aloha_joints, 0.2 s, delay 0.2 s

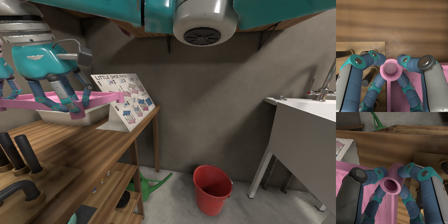R joints 95 2 -64 64 -114 102 153, 488 81 204, 28 -14 -95, -20 96 -20, 24, tips 0 -18 124, 20 0 123, 0 19 123, -18 0 123. L joints 97 47 -95 65 -96 80 52, 641 320 205, 25 33 -91, 93 17 32, 26, tips 0 19 124, 21 0 123, 0 -20 123, -17 0 121. Torso joints 406. Base. Head -21 20. Camera 166 -34 279, 88 -34 -34, -36 -93 0
[1.692, 0.818, -1.650, 1.140, -1.682, 1.392, 0.912, 0.20, 0.000, 0.019, 0.124, 0.021, 0.000, 0.123, 0.000, -0.020, 0.123, -0.017, 0.000, 0.121, 1.650, 0.036, -1.110, 1.113, -1.998, 1.774, 2.663, 0.19, 0.000, -0.018, 0.124, 0.020, 0.000, 0.123, 0.000, 0.019, 0.123, -0.018, 0.000, 0.123, 0.406, 0.000, 0.000, 0.000, -0.367, 0.343]

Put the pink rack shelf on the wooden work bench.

[1.694, 0.823, -1.651, 1.148, -1.688, 1.390, 0.917, 0.09, 0.000, 0.007, 0.118, 0.005, 0.001, 0.116, 0.000, -0.004, 0.116, -0.006, 0.001, 0.116, 1.651, 0.037, -1.112, 1.119, -2.001, 1.777, 2.669, 0.07, 0.000, -0.005, 0.117, 0.004, -0.001, 0.116, 0.000, 0.001, 0.114, 0.000, -0.001, 0.113, 0.406, 0.002, -0.002, 0.026, -0.365, 0.343]
